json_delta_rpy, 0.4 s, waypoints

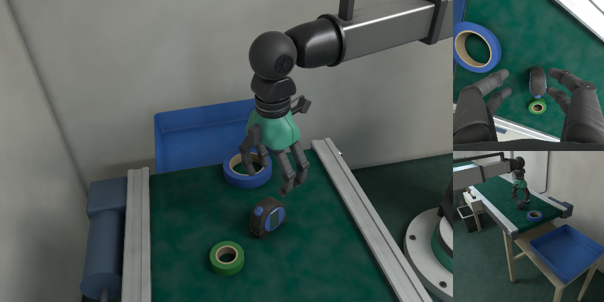R 772 -425 838, 0 0 -100, 23 97 0, 64, tips 18 -40 146, 18 40 146, -18 40 146, -18 -40 146. Camera 1265 -134 1353, -61 -49 -62, -58 81 -7

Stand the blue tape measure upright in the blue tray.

{"arm": {"position": {"x": 44.1, "y": 15.5, "z": -0.9}, "rotation": {"roll": 0.1, "pitch": 0.0, "yaw": -1.2}, "grip": 0.51, "thumb": {"thumb_x": 0.0, "thumb_y": 0.5, "thumb_z": -0.1}, "index": {"index_x": 0.0, "index_y": 0.8, "index_z": 0.1}, "middle": {"middle_x": 0.0, "middle_y": 0.8, "middle_z": 0.1}, "ring": {"ring_x": 0.0, "ring_y": -0.8, "ring_z": 0.1}}}
